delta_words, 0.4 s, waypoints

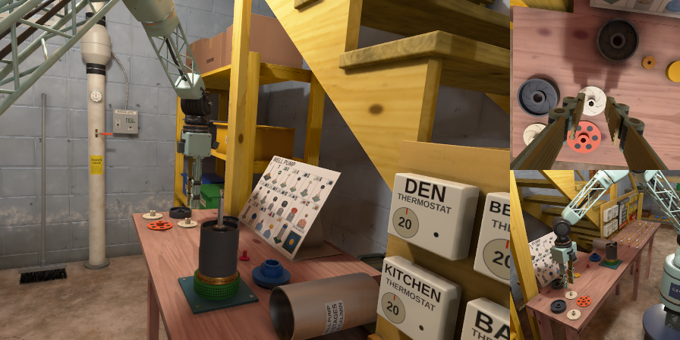R -199 295 1114, 0 100 -2, 40 -2 -92, 38. Camera 386, 1 15 99, 100 -7 0

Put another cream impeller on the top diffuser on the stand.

R left 16 down 48 near 2 tipaway 1 cw 1
